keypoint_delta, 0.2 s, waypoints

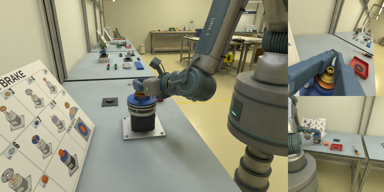R -18 203 608, -60 24 77, 79 -2 62, 7. Base. Camera 376, 0 38 92, 100 0 0

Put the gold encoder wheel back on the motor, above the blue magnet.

R500506500506500504495500496 B500500500
